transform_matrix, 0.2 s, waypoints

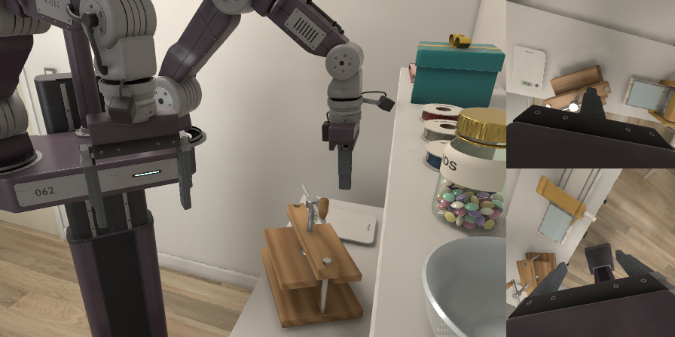R 449 47 426, 0 0 -100, 0 -100 0, 110. L 368 480 336, 7 7 -99, 71 -71 0, 0. Camera 951 -6 716, -82 37 -43, 41 91 0
right matrix: 1.000 0.002 -0.002 0.449 0.002 -1.000 -0.002 0.047 -0.002 0.002 -1.000 0.426; gripper: 0.110
left matrix: 0.705 0.706 0.073 0.368 0.702 -0.708 0.074 0.480 0.104 -0.001 -0.995 0.336; gripper: 0.000

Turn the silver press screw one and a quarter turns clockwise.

right matrix: 1.000 0.002 -0.001 0.449 0.002 -1.000 -0.001 0.047 -0.001 0.001 -1.000 0.426
left matrix: 0.705 0.706 0.069 0.367 0.703 -0.708 0.065 0.478 0.094 0.003 -0.996 0.314
